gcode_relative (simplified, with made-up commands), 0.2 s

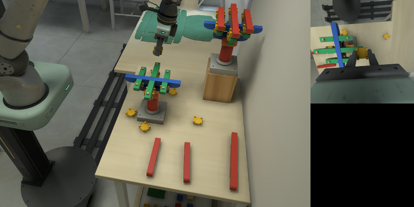R 509 218 1002, -20 -1 -98, -4 100 0, 33. Base. Camera 658 -592 1524, -14 70 -70, 98 20 1

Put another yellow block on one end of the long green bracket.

G91 G1 X-1.6 Y-10.7 Z-10.5 A-0.1 B-0.1 C-1.0 S23.2
